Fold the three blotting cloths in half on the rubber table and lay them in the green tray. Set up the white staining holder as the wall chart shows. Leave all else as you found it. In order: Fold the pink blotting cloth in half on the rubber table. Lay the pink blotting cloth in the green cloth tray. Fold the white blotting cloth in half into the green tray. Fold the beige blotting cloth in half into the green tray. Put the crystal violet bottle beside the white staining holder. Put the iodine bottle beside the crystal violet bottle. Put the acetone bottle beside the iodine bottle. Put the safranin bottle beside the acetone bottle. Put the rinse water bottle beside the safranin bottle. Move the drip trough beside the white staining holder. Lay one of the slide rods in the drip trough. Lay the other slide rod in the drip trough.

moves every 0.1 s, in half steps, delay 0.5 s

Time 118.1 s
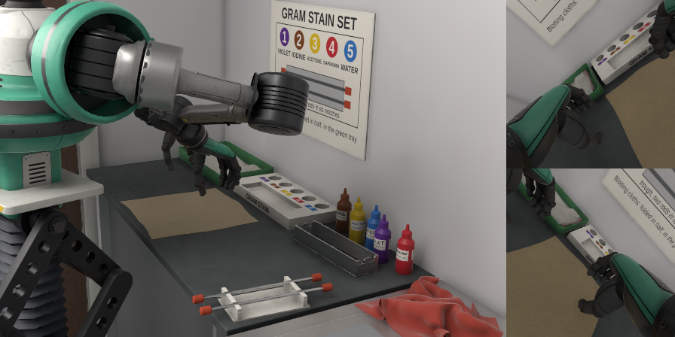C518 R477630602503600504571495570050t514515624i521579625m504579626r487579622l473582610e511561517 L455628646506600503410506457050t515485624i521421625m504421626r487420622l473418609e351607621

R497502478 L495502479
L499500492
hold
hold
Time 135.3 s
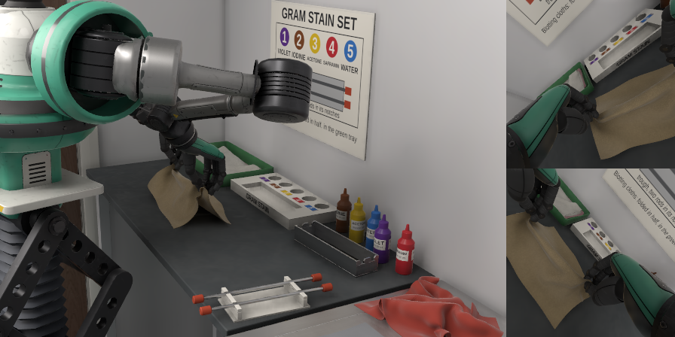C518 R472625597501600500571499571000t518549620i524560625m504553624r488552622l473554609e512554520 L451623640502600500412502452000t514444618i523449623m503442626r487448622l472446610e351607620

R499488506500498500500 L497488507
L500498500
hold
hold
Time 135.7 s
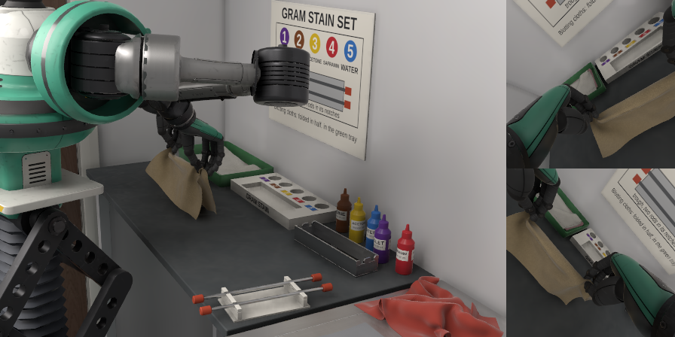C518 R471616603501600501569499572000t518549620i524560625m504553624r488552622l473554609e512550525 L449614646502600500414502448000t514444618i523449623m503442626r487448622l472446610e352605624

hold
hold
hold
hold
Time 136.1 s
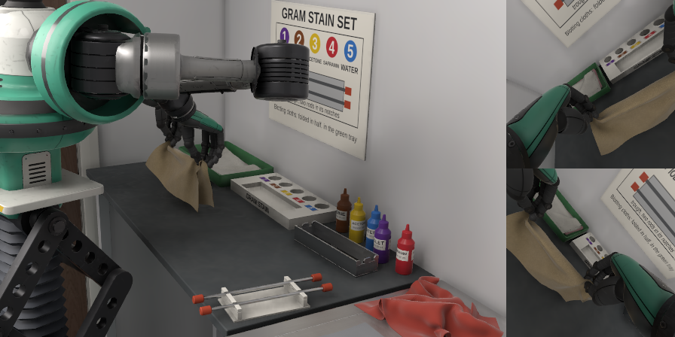C518 R471614604501600501569499573000t518549620i524560625m504553624r488552622l473554609e512549526 L448613647502600500415502448000t514444618i523449623m503442626r487448622l472446610e353605624

hold
hold
hold
hold
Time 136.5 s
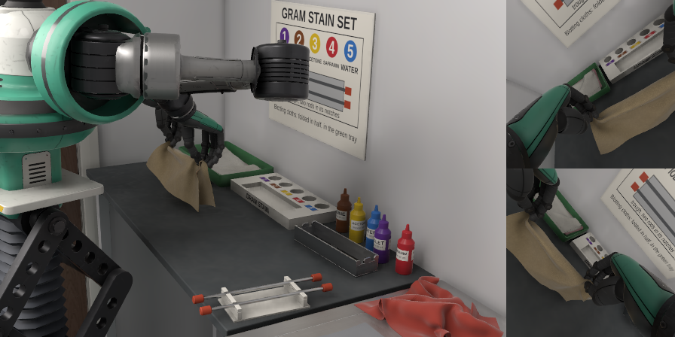C518 R471614604501600501569499573000t518549620i524560625m504553624r488552622l473554609e512549526 L448613647502600500415502448000t514444618i523449623m503442626r487448622l472446610e353605624

hold
hold
hold
hold
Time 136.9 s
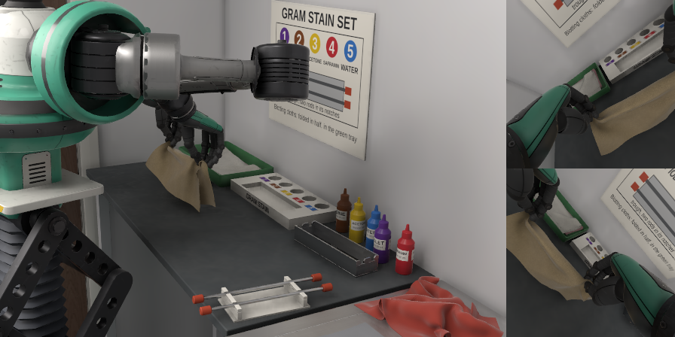C518 R471614604501600501569499573000t518549620i524560625m504553624r488552622l473554609e512549525 L448613647502600500415502448000t514444618i523449623m503442626r487448622l472446610e353605624

hold
hold
hold
hold
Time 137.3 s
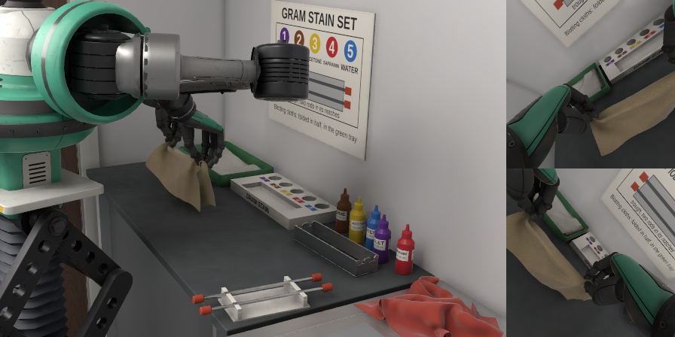C518 R471614604501600501569499573000t518549620i524560625m504553624r488552622l473554609e512549525 L448613647502600500415502448000t514444618i523449623m503442626r487448622l472446610e353605624

hold
R485498522 L485500522500498500500
R472496543500498500500 L472502543500496500500
R464496556500496500500 L464504556500494500500
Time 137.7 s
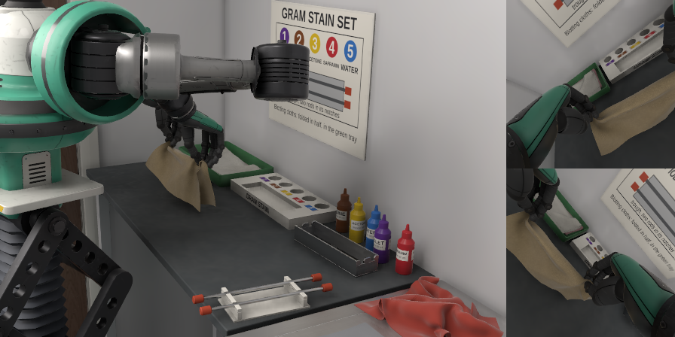C518 R471614604501600501569499573000t518549620i524560625m504553624r488552622l473554609e512549525 L448613647502600500415502448000t514444618i523449623m503442626r487448622l472446610e353605624

R464496556500496500500 L464506556500494500500
R465494554500496500500 L465504554500494500500
R465494552 L465502552500492500500
R465494552502496500500 L465502552500492500500
R465496552 L465504552500494500500
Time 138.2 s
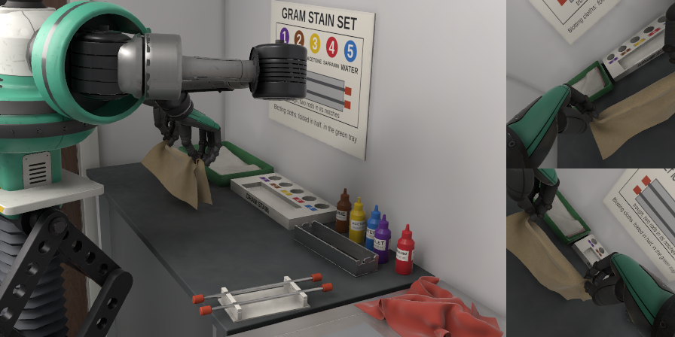C518 R468614608501600501568499573000t518549620i524560625m504553624r488552622l473554609e510549531 L446613651502600501415502447000t514444618i523449623m503442626r487448622l472446610e350604625

R463498548500496500500 L465506550500494500500
R462502544500496500500 L464510544500494500500
R462502544502496500500 L462512542500494500500
R462502542 L462510542500494500500
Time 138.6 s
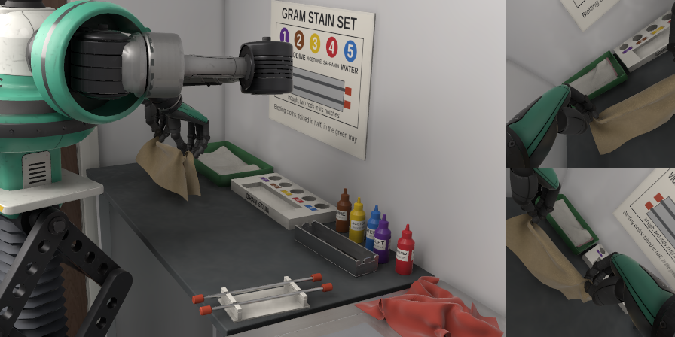C518 R459613621501600500566499575000t518549620i524560625m504553624r488552622l473554609e504550546 L437614663502600500418502442000t514444618i523449623m503442626r487448622l472446610e343602626

R462502542502496498500 L462510544500494500500
R462504542 L464510544502494500500
R462504544502496500500 L462510544502494500500
R466504541 L465510539500496498500
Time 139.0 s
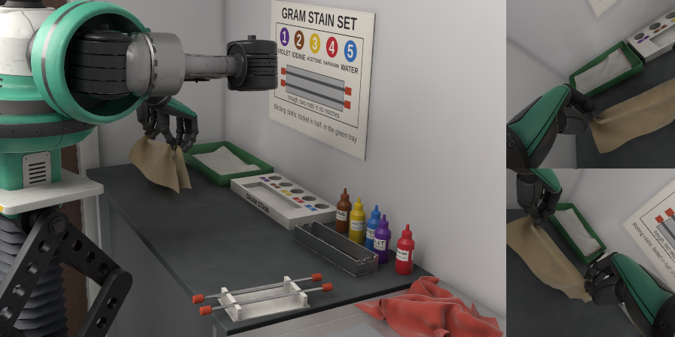C518 R452613631501600500564499577000t518549620i524560625m504553624r488552622l473554609e497551555 L430616673502600500421502439000t514444618i523449623m503442626r487448622l472446610e338600626

R480508529502498500500 L478516527500496498500
R496514517502498498500 L492520515502498498500
R506518511 L499522508
R508518511502500498500 L501520506502500498500
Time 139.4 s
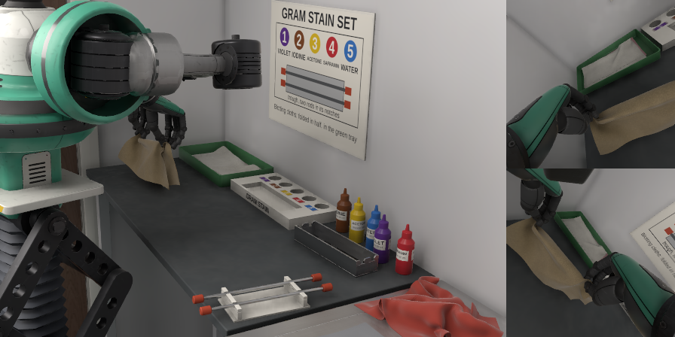C518 R445613639502600501563498578000t518549620i524560625m504553624r488552622l473554609e491551562 L423617681502600501423502436000t514444618i523449623m503442626r487448622l472446610e335599626

L501514504
R500504502502500500500
hold
L502498500
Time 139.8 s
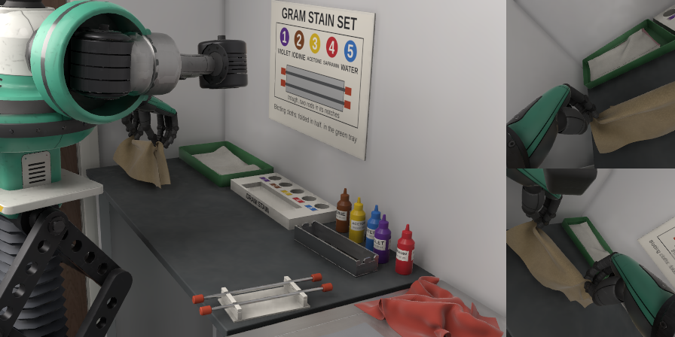C518 R440615646503600501561497579000t518549620i524560625m504553624r488552622l473554609e485552567 L418621688504600501425503434000t514444618i523449623m503442626r487448622l472446610e332598625

hold
R502500500 L502500500
R511510504502500498500 L508508503
R520522511 L517516508502500498500
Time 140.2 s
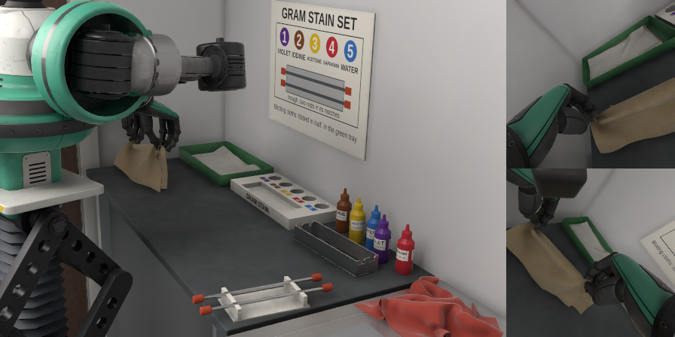C518 R441618647504600503561496579000t518549620i524560625m504553624r488552622l473554609e485553567 L418624689505600501425505434000t514444618i523449623m503442626r487448622l472446610e332599624

R526528514504500497500 L522522509503500495500
R526528512504500497500 L520522511503500495500
R528528512503500495500 L520522509501500496500
R526528512 L522520509501500496500
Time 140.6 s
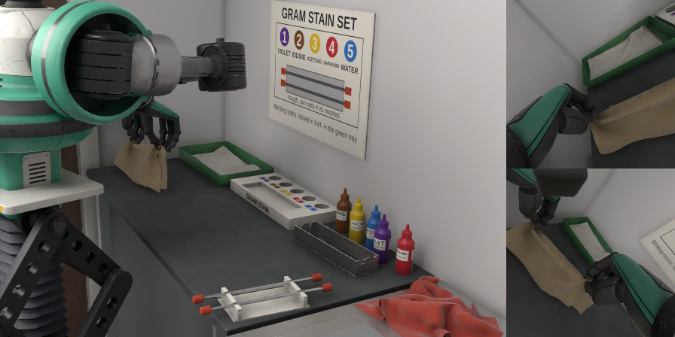C518 R442618647504600503561496579000t518549620i524560625m504553624r488552622l473554609e485554567 L419624689505600502425505434000t514444618i523449623m503442626r487448622l472446610e333599624

R526526512504500497500 L522520509503500495500
R524524513504500497500 L522516509503500495500
R526522512503502495500 L520514509503500495500
R524524513503500495500 L520512509503500495500
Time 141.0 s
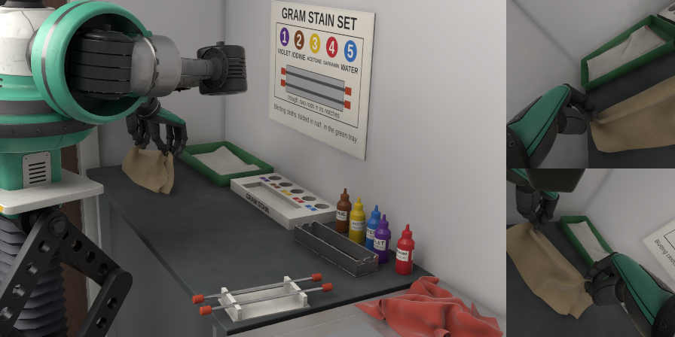C518 R447624650506600505561493579000t518549620i524560625m504553624r488552622l473554609e485556566 L423628691507600503425508434000t514444618i523449623m503442626r487448622l472446610e336601624

R524524513503500495500 L520514509503500495500
R524522513504500497500 L520514509501500496500
R522520511504500497500 L517510508501500496500
R522518509 L515510506501500496500
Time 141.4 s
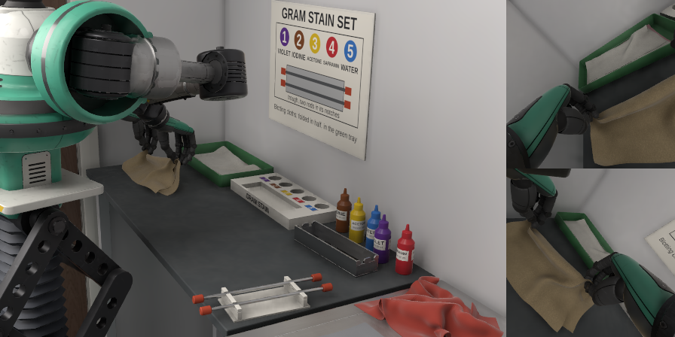C518 R452629652508599506561490579000t518549620i524560625m504553624r488552622l473554609e485558566 L427632693510599504425510434000t514444618i523449623m503442626r487448622l472446610e339602624

R517516508502500498500 L515508506
R517514508502500498500 L515510506502500498500
R518516510504500497500 L515508508502500498500
R518514510 L513508506502500498500
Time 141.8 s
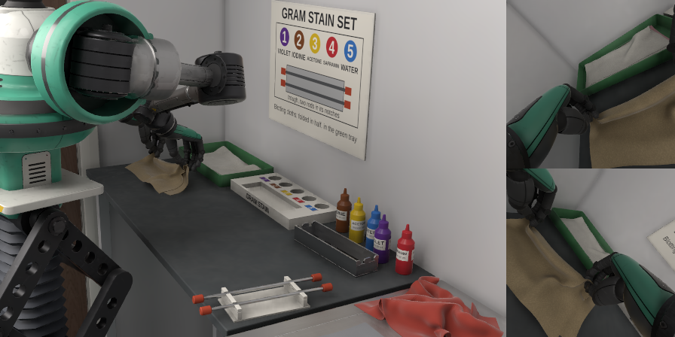C518 R458634656511599509560487579000t518549620i524560625m504553624r488552622l473554609e484560566 L432635695513599506426514435000t514444618i523449623m503442626r487448622l472446610e343603624

R511510504 L509504505
hold
hold
hold
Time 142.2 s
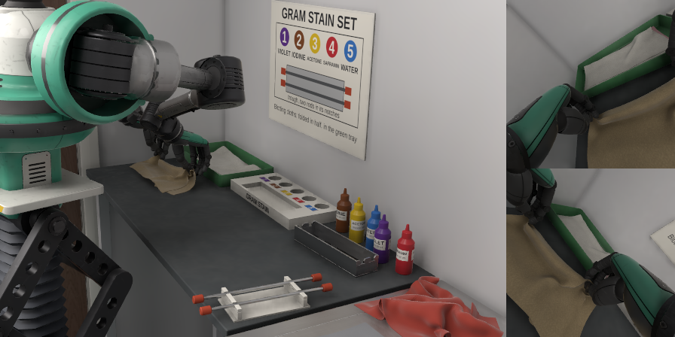C518 R462638657512599510560485578000t518549620i524560625m504553624r488552622l473554609e483562566 L435637697515599507426516435000t514444618i523449623m503442626r487448622l472446610e345604624

R502486500e506500497 L502482500
R502472500498500502500 L504466499498500502500
R502466498497500505500 L506456499497500505500
R502464498495500505500 L506456499497500507500
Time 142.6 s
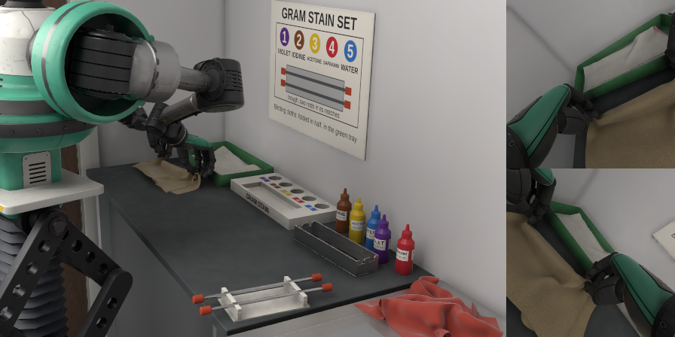C518 R463640658513599511560484578000t518549620i524560625m504553624r488552622l473554609e483562566 L436638697516598507426517435000t514444618i523449623m503442626r487448622l472446610e346604624

R502466498495500505500 L506456501497500507500
R502466498497500505500 L506458501497500507500
R504468497497500505500 L510454499497500505500
R504468497497500505500 L514452498499500504500
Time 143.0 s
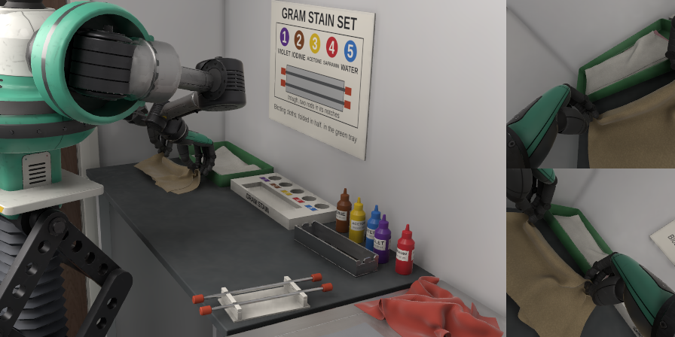C518 R463635658511599510560485578000t518549620i524560625m504553624r488552622l473554609e485561565 L437633697515599506426515435000t514444618i523449623m503442626r487448622l472446610e347603626

R506468497497500505500 L514450500499500504500
R505468495496500503500 L514452500497500507500
R505470495496500503500 L514452500
R506468497497500505500 L514452498497500505500
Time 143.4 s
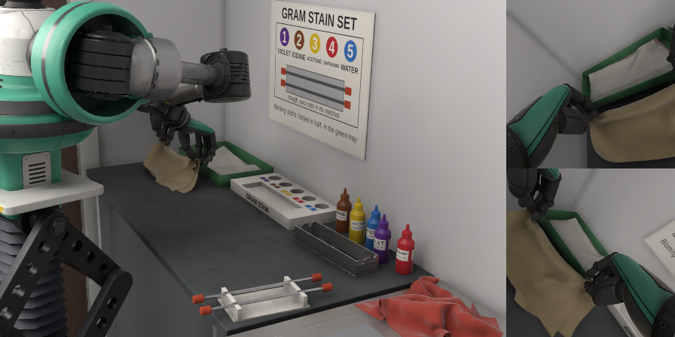C518 R464629658508599507561490579000t518549620i524560625m504553624r488552622l473554609e487557564 L438624697511599504425511435000t514444618i523449623m503442626r487448622l472446610e350600630

R506470497497500505500 L512454498497500505500
R504474497497500505500 L512456498499500504500
R502474498496500503500 L510458499499500504500
R504474497 L510458499
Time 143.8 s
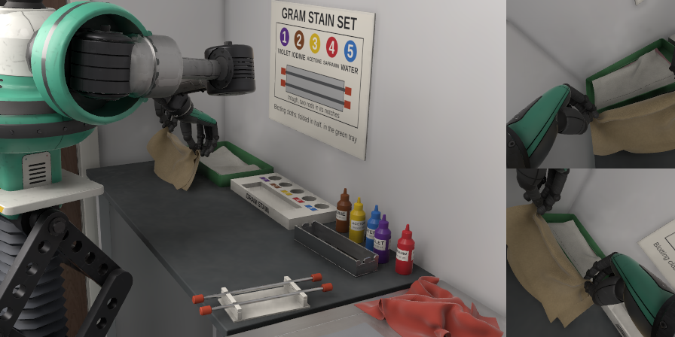C518 R465623657506600505561493579000t518549620i524560625m504553624r488552622l473554609e489554563 L441615697507600503425507434000t514444618i523449623m503442626r487448622l472446610e354598634

R504474497498500502500 L510458499498500502500
R504476499499500504500 L510462497498500502500
R502482500498500502500 L506476497
hold
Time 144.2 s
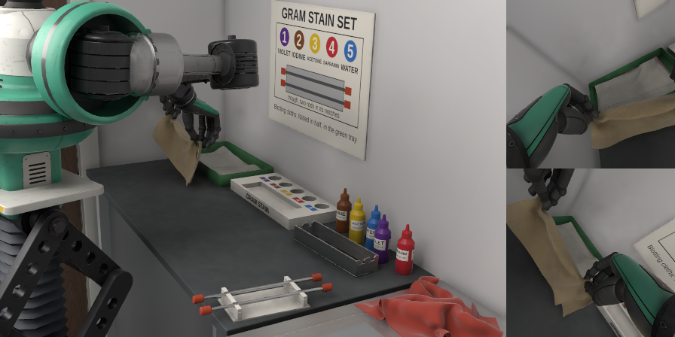C518 R466617656503600502561496579000t518549620i524560625m504553624r488552622l473554609e491551562 L443605697504600501425504434000t514444618i523449623m503442626r487448622l472446610e359594639

L500498500
hold
hold
hold
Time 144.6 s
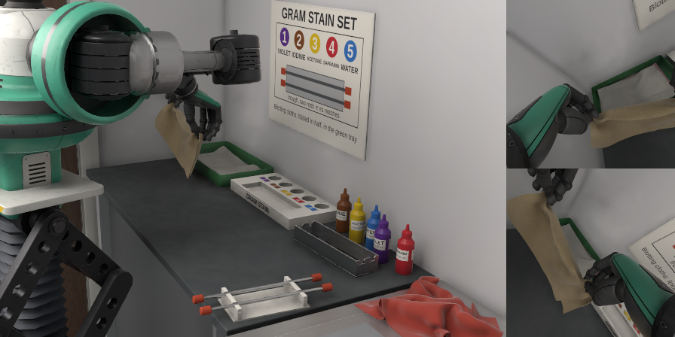C518 R466612656501600501561498579000t518549620i524560625m504553624r488552622l473554609e492549562 L445598696503600500425502434000t514444618i523449623m503442626r487448622l472446610e363591641

hold
hold
R493506495 L487508494500502502500
R485514492498500502500 L476516487498504502500
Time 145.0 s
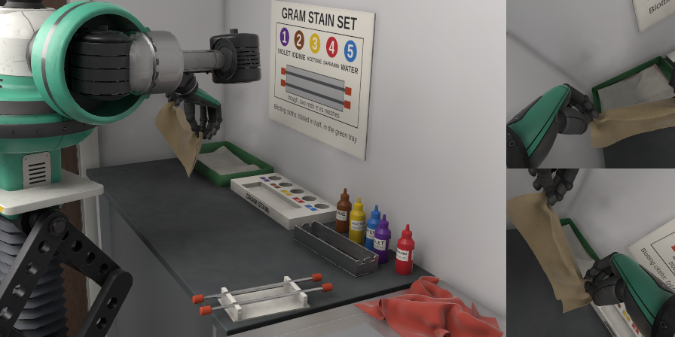C518 R466612656501600501561498579000t518549620i524560625m504553624r488552622l473554609e492548562 L445597696503600500425502434000t514444618i523449623m503442626r487448622l472446610e363590641

R480518489 L470520486498504502500
R478516489498500502500 L470522486498504502500
R480518489 L472528486498504502500
R480522491 L471532484500504502500
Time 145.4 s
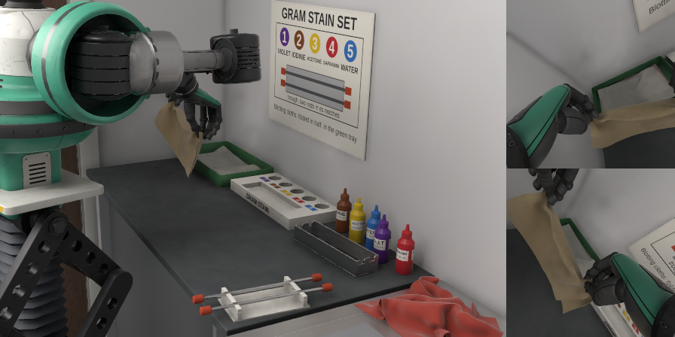C518 R466612656501600501561498579000t518549620i524560625m504553624r488552622l473554609e491549562 L445598696502600500424502435000t514444618i523449623m503442626r487448622l473446610e362591641

R482524490500502500500 L472534486500504500500
R480524489 L472534486500504500500
R480524489 L470536486498504500500
R480524489 L471534484498504500500
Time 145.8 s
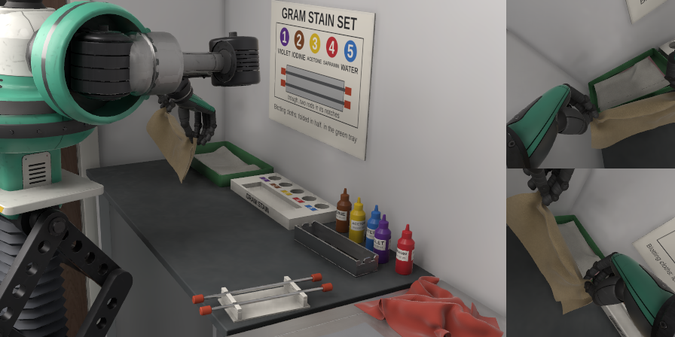C518 R462616654500600500561500579000t518549620i524560625m504553624r488552622l473554609e491550562 L438603693501600499422500437000t514444618i523449623m503442626r487448622l472446610e356593639

R480524489500502500500 L471536484500504500500
R482524488 L471534484500504500500
R482522488 L471536484
R482522488 L472534486500504500500
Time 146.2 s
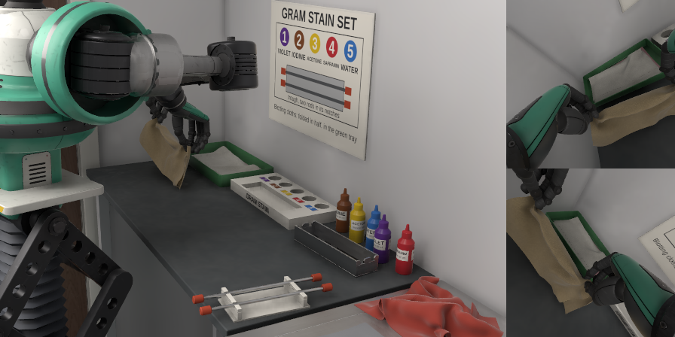C518 R458621651500600500562500579000t518549620i524560625m504553624r488552622l473554609e490553563 L432610690500600499421500439000t514444618i523449623m503442626r487448622l472446610e348596635

R480522491500502500500 L472534486
R480522491 L472532486500502500500
R482522490 L472534486500502500500
R482522490 L472532486500504500500
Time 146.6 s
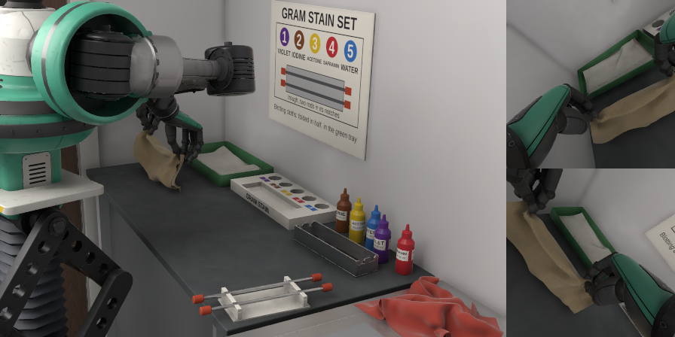C518 R454626649500600500563500578000t518549620i524560625m504553624r488552622l473554609e489555563 L427618687501600499419500441000t514444618i523449623m503442626r487448622l472446610e341599630

R482520490 L474532486e476506473
R482520490500502500500 L472532486e478506471
R482520490e492520501 L472532486498502500500e476504473
R482522490 L472532486500504500500
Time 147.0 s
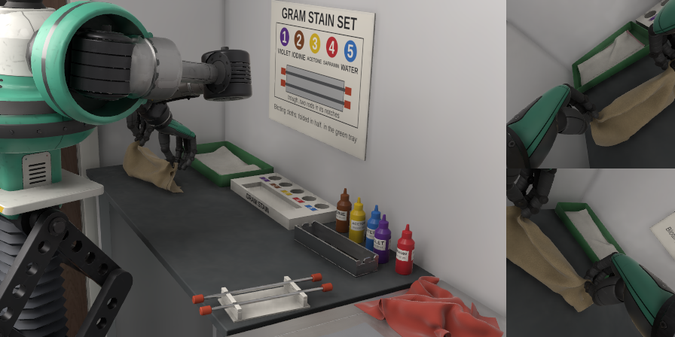C518 R450631647500600500563500577000t518549620i524560625m504553624r488552622l473554609e487558564 L421625684501600499418500443000t514444618i523449623m503442626r487448622l472446610e334600625

R482522490 L474532486
R483518492500502500500 L476530485500502500500
R489512494 L484520490
hold
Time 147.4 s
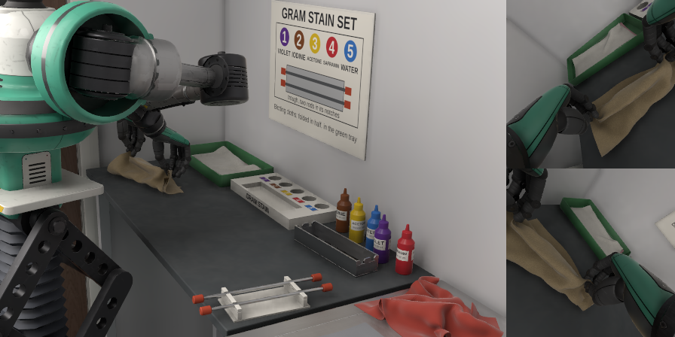C518 R446635645500600500564500577000t518549620i524560625m504553624r488552622l473554609e485561565 L415631681501600499417500444000t514444618i523449623m503442626r487448622l472446610e329601619

hold
hold
hold
R493486497500498500500 L493482495500494500500
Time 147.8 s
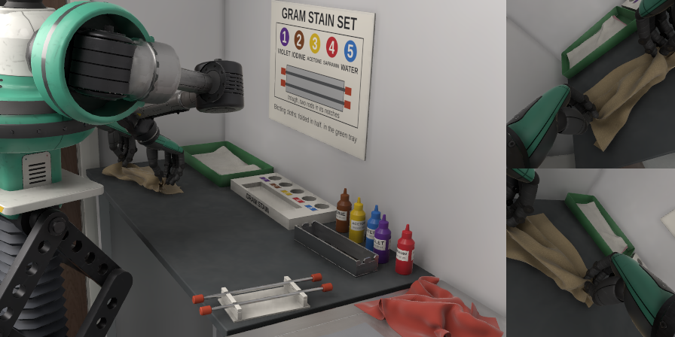C518 R443639644500600500565500576000t518549620i524560625m504553624r488552622l473554609e483563565 L410637678501600499416500446000t514444618i523449623m503442626r487448622l472446610e324601614

R487474494 L487464492500488500500
R482468490500498500500 L482456488500484500500
R482470490500498500500 L482458488500484502500
R484476490500496500500 L486468488500484502500
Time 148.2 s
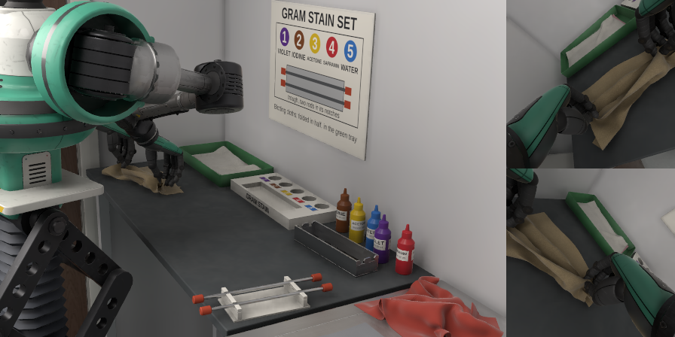C518 R443639643500600500565500576000t518549620i524560625m504553624r488552622l473554609e483563565 L410637678501600499416500446000t514444618i523449623m503442626r487448622l472446610e324601614

R488484490 L488476488500486500500
R488488488500498500500 L488482486500486500500
R488490488500498500500 L486486486500486500500
R486500488 L484502486498490502500
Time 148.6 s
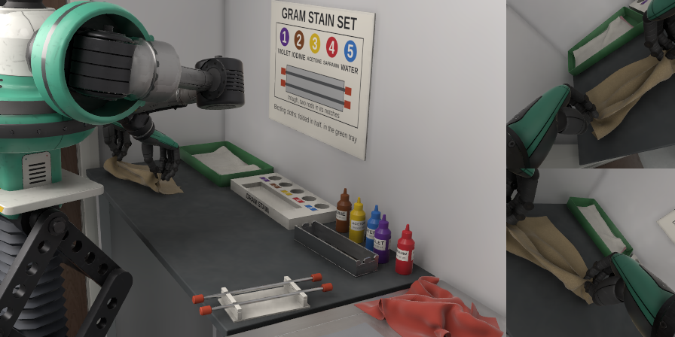C518 R440635642500600500563500577000t518549620i524560625m504553624r488552622l473554609e484562566 L408631677501600499421500439000t514444618i523449623m503442626r487448622l472446610e323600613

R484512486 L484518486498494500500
R482520486 L484528486500494500500
R484522486 L484530486500494500500
R484522488 L484530486
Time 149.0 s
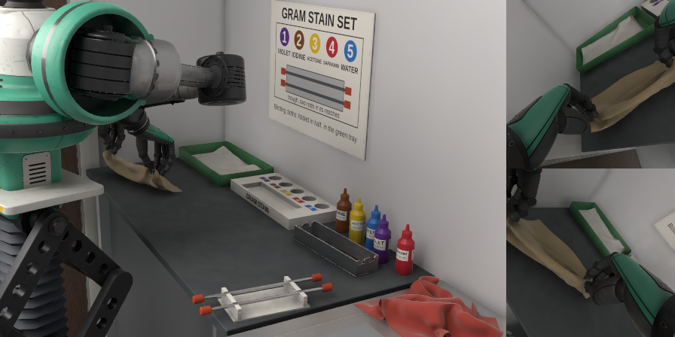C518 R438631640500600500562500579000t518549620i524560625m504553624r488552622l473554609e485560566 L405626674501600500428500431000t514444618i523449623m503442626r487448622l472446610e321601610

R486522490 L486532488
R486522490 L486532490
R489522492 L489528492
R493514495 L493518495
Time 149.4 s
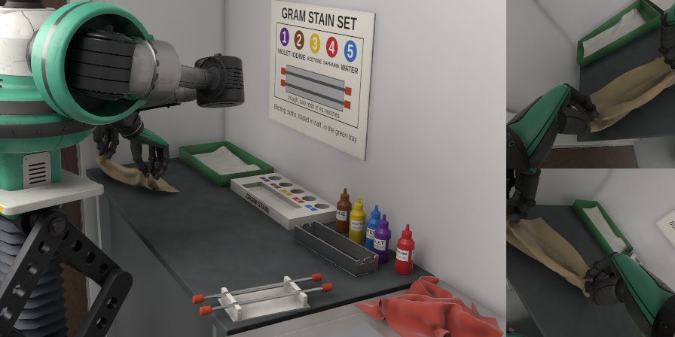C518 R434634637500600500562500579000t518549620i524560625m504553624r488552622l473554609e483561566 L401630671501600499432500427000t514444618i523449623m503442626r487448622l472446610e319602604

hold
hold
hold
R500474500 L507474503500502500500
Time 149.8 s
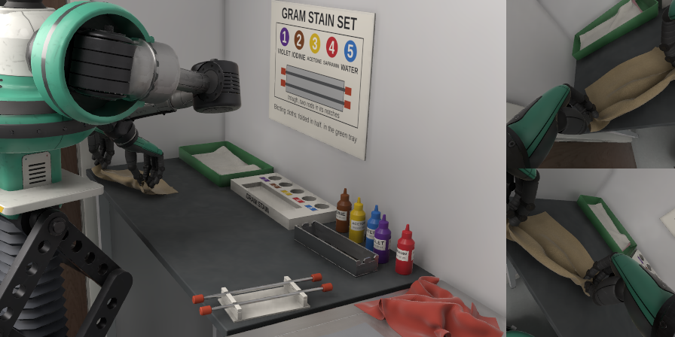C518 R431638635500600500562500579000t518549620i524560625m504553624r488552622l473554609e482563566 L398636669500600499432499426000t514444618i523449623m503442626r487448622l472446610e317602600

R502448500 L511452508
R502436500 L516440512500504500500
R504438497 L516440512500504500500
R502434498e512476496 L516438514500506500500
R498432498 L516438516500506500500
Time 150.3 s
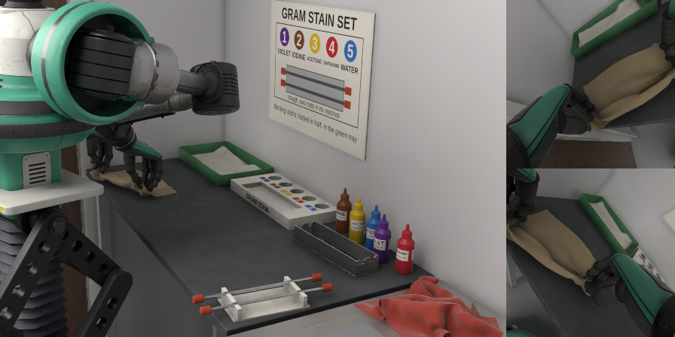C518 R431639635500600500562500579000t518549620i524560625m504553624r488552622l473554609e482563567 L398638668500600499432499426000t514444618i523449623m503442626r487448622l472446610e317601599

R495432497 L516436516500508500500
R498438498498498500500 L518442516500506500500
R509466505 L521468519498506502500
R520496515498500502500 L527500520
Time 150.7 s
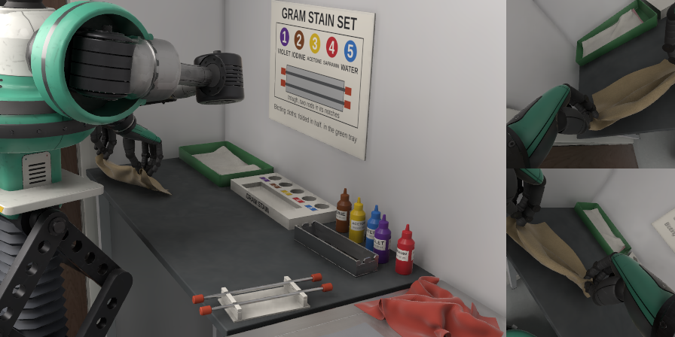C518 R431628635500600500562500579000t518549620i524560625m504553624r488552622l473554609e484558567 L401627670500600499430500428000t514444618i523449623m503442626r487448622l473446610e318601605

R525512521497500505500 L529516522498504502500
R525514521 L532516524498504502500
R527516520 L530518524
R529520522 L527520522502502498500
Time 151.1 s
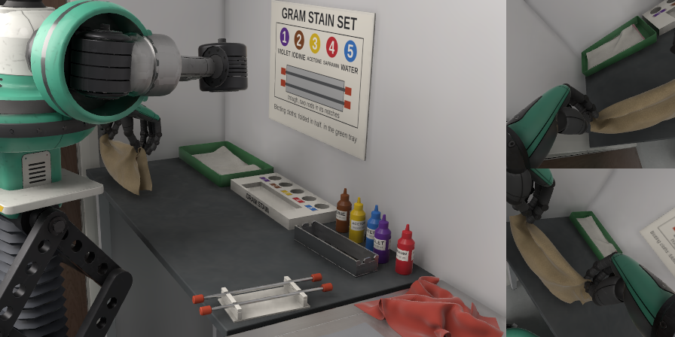C518 R431613634500600500561500579000t518549620i524560625m504553624r488552622l473554609e486552566 L405613674500600500427500432000t514444618i523449623m503442626r487448622l472446610e322597617

R530520524502500498500 L527522520
R529520522 L529520522
R530520524504500497500 L529522522502500498500
R530520524504502497500 L529522522503500495500
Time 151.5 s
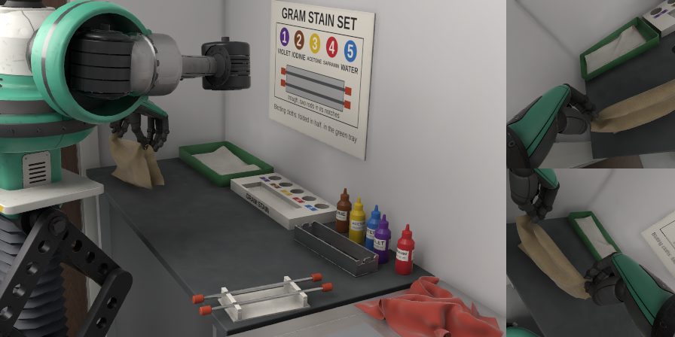C518 R435615638498600498561503579000t518549620i524560625m504553624r488552622l473554609e487553565 L410616678498600498425497434000t514444618i523449623m503442626r487448622l472446610e326597622

R529522522503500495500 L527524520503500495500
R527526520505500495500 L527522520503498493500
R527528520505500495500 L527524518503500493500
R527528520505500495500 L529522520505500493500
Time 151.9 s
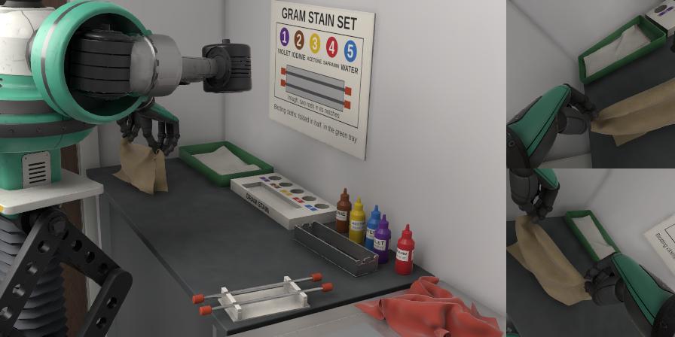C518 R442620643499600498561502579000t518549620i524560625m504553624r488552622l473554609e487554564 L417621684499600498424498435000t514444618i523449623m503442626r487448622l473446610e332598625

R527528522505500493500 L529524520505500493500
R527528520505500493500 L527522520505500491500
R525526517505500495500 L525522517503500493500
R522520515 L522518515503500493500
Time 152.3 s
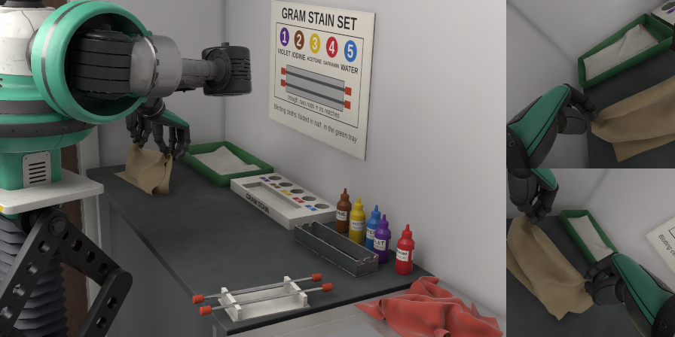C518 R448624647501600501561499579000t518549620i524560625m504553624r488552622l473554609e487556564 L422625688502600500425501434000t514444618i523449623m503442626r487448622l472446610e336600626

R522520513504500497500 L522516513
R522520513503500495500 L520518511503500495500
R522520513503500495500 L520518511503498495500
R520520513503500495500 L520516511503498495500
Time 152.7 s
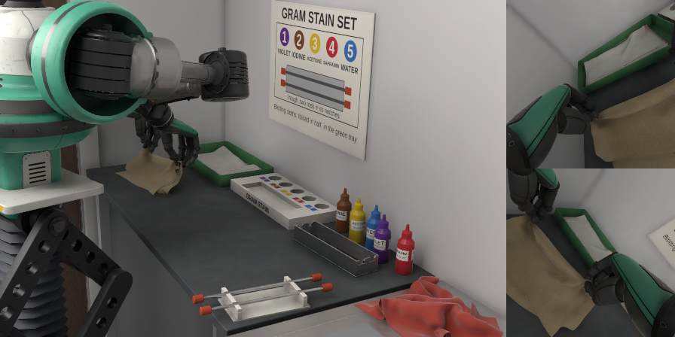C518 R454631652506600504561493579000t518549620i524560625m504553624r488552622l473554609e486559565 L429631693507600503425507435000t514444618i523449623m503442626r487448622l472446610e341602626

R520520513503500495500e496518499 L522516511501500496500
R520518511504500497500 L520516511501500496500
R513512508 L513510508
L505502503502500498500
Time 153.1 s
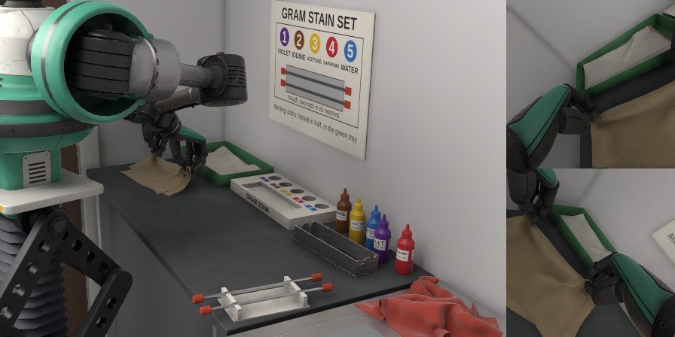C518 R459636655508599506561490579000t518549620i524560625m504553624r488552622l473554609e485561565 L433635695510599504425511435000t514444618i523449623m503442626r487448622l473446610e345603626

hold
R500498498
hold
hold
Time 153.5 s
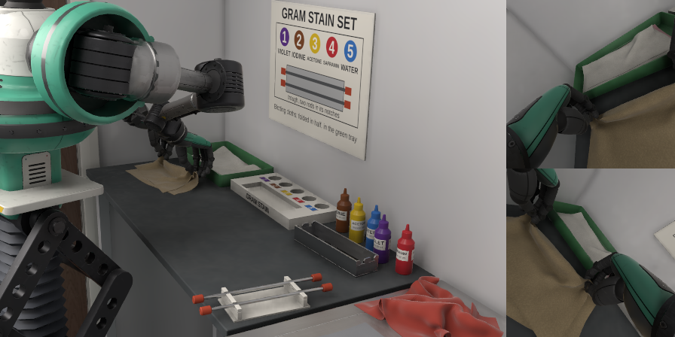C518 R463639658511599508560487579000t518549620i524560625m504553624r488552622l473554609e484563565 L437638698513599505426513435000t514444618i523449623m503442626r487448622l473446610e348604626

hold
hold
R500498500
hold
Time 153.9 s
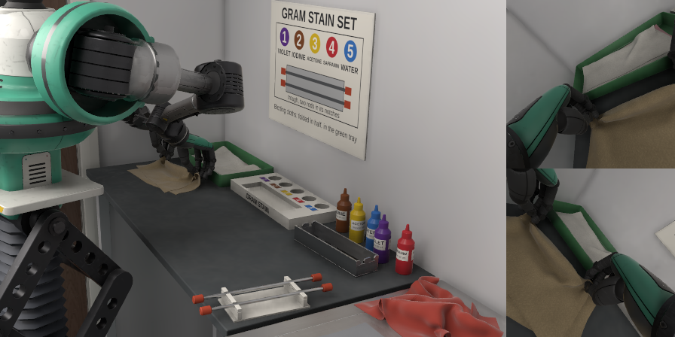C518 R463640658511599509560487579000t518549620i524560625m504553624r488552622l473554609e484563565 L438638698514599506426514435000t514444618i523449623m503442626r487448622l473446610e349604626

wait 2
Lt504488493i497511495m501510495
Lt503500500i497504498m501506497r500497500l500497500
L502500500t501517505i498495501m501500499r500492500l500495500
Lt501523507i499491502m501498500l500495499
